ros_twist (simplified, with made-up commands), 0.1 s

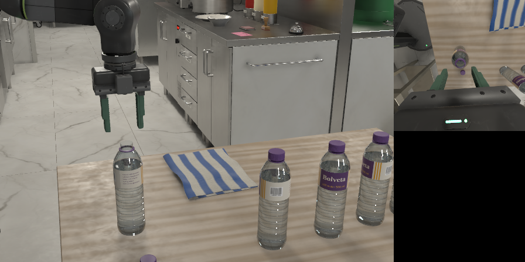R 217 -513 260, 0 0 -100, 72 -69 0, 58. Camera -544 -1106 608, 82 45 -36, 48 -88 -1

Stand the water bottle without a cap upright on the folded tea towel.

twist: {linear: {x: 0.010, y: 0.003, z: -0.067}, angular: {x: 0.00, y: 0.00, z: 0.00}}
gripper: {position: 0.058}
